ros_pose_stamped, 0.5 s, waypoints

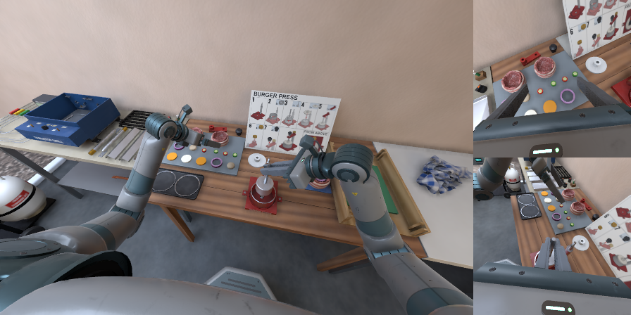R 485 -18 205, 32 66 -68, 90 -43 0, 11. L 640 261 153, 63 -23 -74, -34 -94 0, 128. Base. Camera 132 16 665, 64 13 -76, 20 -98 0
right_pose: {position: {x: 0.4847, y: -0.0182, z: 0.2049}, orientation: {x: -0.775, y: -0.490, z: -0.338, w: 0.213}}
right_gripper: {position: 0.0112}
left_pose: {position: {x: 0.6398, y: 0.2611, z: 0.1528}, orientation: {x: 0.920, y: -0.161, z: 0.353, w: 0.062}}
left_gripper: {position: 0.1280}
base: {forward: 0.0000, left: 0.0000, turn_left: 0.000}

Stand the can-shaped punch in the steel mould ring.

right_pose: {position: {x: 0.4824, y: -0.0212, z: 0.1477}, orientation: {x: -0.775, y: -0.489, z: -0.339, w: 0.213}}
right_gripper: {position: 0.0000}
left_pose: {position: {x: 0.6395, y: 0.2610, z: 0.1530}, orientation: {x: 0.919, y: -0.161, z: 0.353, w: 0.061}}
base: {forward: -0.0001, left: -0.0002, turn_left: 0.000}
